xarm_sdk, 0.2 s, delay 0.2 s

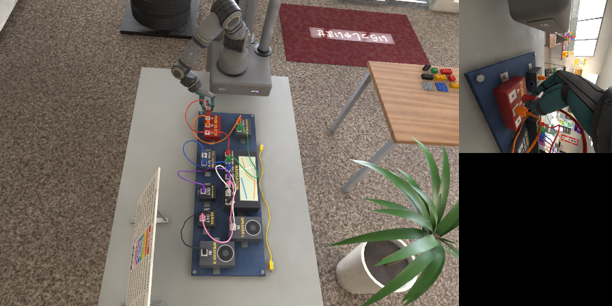R 304 -107 93, 61 11 -79, -17 99 0, 2, tips 15 29 104, 14 50 105, 6 38 53. Base. Camera 1176 -144 1184, -51 10 -85, 2 99 11
arm.set_servo_cartesian([304.1, -106.6, 93.3, 179.9, 38.2, -170.2])
arm.set_gripper_position(18)
arm.move_thumb(14.7, 29.3, 104.0)
arm.move_index(13.6, 49.5, 105.2)
arm.move_middle(5.8, 37.8, 52.8)
base.move(0.0, 0.0, 0.0)

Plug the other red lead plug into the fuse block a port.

arm.set_servo_cartesian([303.5, -106.9, 86.7, 180.2, 38.1, -170.2])
arm.set_gripper_position(0)
arm.move_thumb(15.7, 39.3, 101.0)
arm.move_index(15.6, 37.5, 101.2)
base.move(0.1, 0.2, 0.0)
